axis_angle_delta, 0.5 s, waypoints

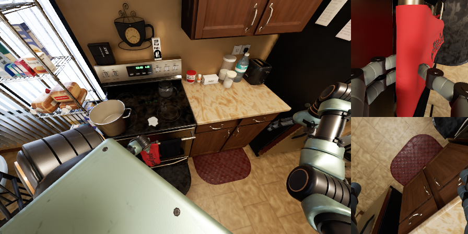R 654 -239 1164, 0 0 -100, 0 100 0, 126, tips 0 -75 146, 12 74 147, -12 74 147. L 322 435 824, 25 29 -92, -65 -66 -38, 21, tips 0 19 146, 12 -20 147, -12 -20 147. Head 34 50. Camera 109 37 1645, 53 36 -77, 56 -83 0

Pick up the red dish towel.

right position: 0.0 0.0 0.0; rotation: -0.61 0.79 0.07 0.1
left position: -0.1 -0.1 0.7; rotation: -0.07 0.18 -0.98 0.5; gripper: 0.3; thumb: 0.0 -1.0 0.0; index: 0.0 0.9 0.0; middle: 0.0 0.9 0.0
head: 0.3 0.0
